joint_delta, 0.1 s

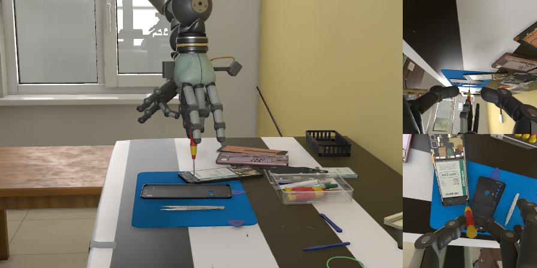R joints 101 -10 -124 107 -58 2 -85, 357 41 808, 1 -10 -99, 32 -94 10, 6, tips 0 -13 144, 23 78 145, 0 10 146, -23 78 145. L joints 73 81 -116 112 -31 24 -64, 348 270 787, 0 -71 -71, 100 0 0, 29, tips 0 24 129, 23 -102 129, 0 -23 131, -23 -103 129. Torso joints 726. Base. Camera 322 -1054 1051, 4 97 -22, 100 -4 0

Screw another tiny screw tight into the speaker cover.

R495509511522484459228494t500519491i500500500m500472484r500500500 L504503502504496500501500t500500500i500501501m500500500r500500500 T498 B500500500
